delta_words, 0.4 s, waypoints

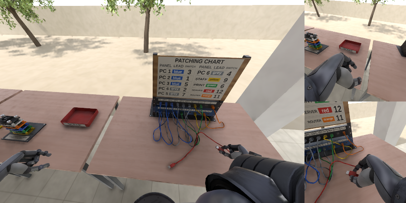R 383 564 232, -49 75 43, 66 0 75, 4, tips 17 34 124, 16 60 125, 7 45 62, -10 43 56, -22 42 51. L -456 478 157, 55 77 32, 50 0 -86, 18, tips 15 -24 124, 15 -70 125, 6 -43 74, -10 -40 66, -22 -39 60. Base. Head -22 42. Camera 1471, 0 67 74, 100 0 0

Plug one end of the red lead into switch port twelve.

R right 58 up 3 away 16 cw 18 close 4t501509498i501492497m500500501r500500500l501499501 L right 0 open 1t500500500i500501500m500500500r500499500l500500499 B500500501 E501500
